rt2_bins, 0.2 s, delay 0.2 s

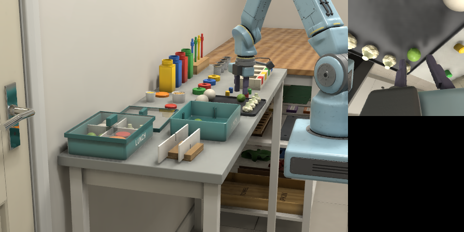R 374 -256 49, 0 1 -100, 70 -72 0, 39. Base. Camera 54 1686 516, 27 -92 -28, -96 -28 0

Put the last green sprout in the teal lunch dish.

0 130 127 125 128 128 128 114 128 128 128
